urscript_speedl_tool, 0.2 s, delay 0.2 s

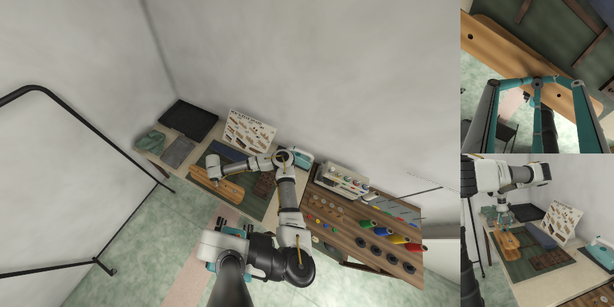R -97 1054 376, 0 100 0, 92 0 -40, 21, tips 0 -17 199, 15 8 200, -15 9 199. Base. Camera 1993, 0 87 49, 100 0 0

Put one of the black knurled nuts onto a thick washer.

speedl(in_tool([0.001, -0.002, 0.008, 0.00, 0.00, 0.00]), a=5)
rq_move(246)
set_thumb([0.000, 0.000, 0.000])
set_index([0.000, 0.000, 0.000])
set_middle([0.000, 0.000, 0.000])
set_base([0.000, 0.000, 0.00])
